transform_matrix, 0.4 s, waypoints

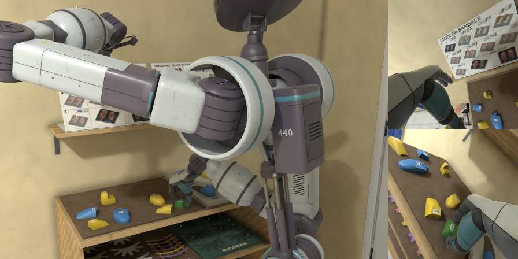R 526 -245 29, 3 -17 -98, 100 6 2, 23, tips 20 27 153, 22 86 155, 9 54 92. L 648 67 520, 0 0 -100, -100 0 0, 119, tips 22 14 152, 30 -130 154, 6 -130 154. Camera -485 877 688, 63 -75 -22, -77 -64 0
right matrix: -0.057 0.998 0.034 0.526 0.983 0.062 -0.171 -0.245 -0.172 0.023 -0.985 0.029; gripper: 0.023; thumb: 0.020 0.027 0.153; index: 0.022 0.086 0.155; middle: 0.009 0.054 0.092
left matrix: 0.000 -1.000 -0.001 0.648 -1.000 0.000 -0.001 0.067 0.001 0.001 -1.000 0.520; gripper: 0.119; thumb: 0.022 0.014 0.152; index: 0.030 -0.130 0.154; middle: 0.006 -0.130 0.154

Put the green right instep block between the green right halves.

right matrix: -0.057 0.998 0.038 0.527 0.983 0.063 -0.170 -0.247 -0.172 0.028 -0.985 0.036; gripper: 0.007; thumb: 0.023 0.043 0.150; index: 0.025 0.068 0.150; middle: 0.009 0.054 0.085
left matrix: 0.000 -1.000 0.000 0.648 -1.000 0.000 0.000 0.067 0.000 0.000 -1.000 0.520
